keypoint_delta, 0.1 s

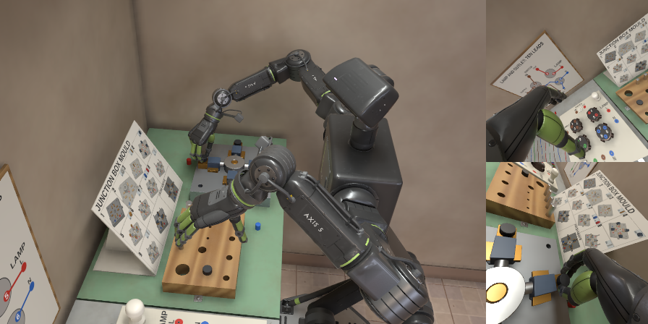R -111 1080 1349, -3 100 1, -66 -1 -75, 20, tips 16 29 124, 24 64 125, 6 65 126, -10 43 56, -22 42 51. L -38 702 630, 0 100 0, 100 0 -9, 96, tips 15 12 123, 21 -106 124, 4 -106 125, -13 -107 122, -28 -104 102. Base. Camera 1173, 2 63 77, 100 -3 0

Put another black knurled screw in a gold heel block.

R499500501492499488512500510t502515496i498492498m500492497r500499500l500500500 L500500500500500500500500500 B500500500
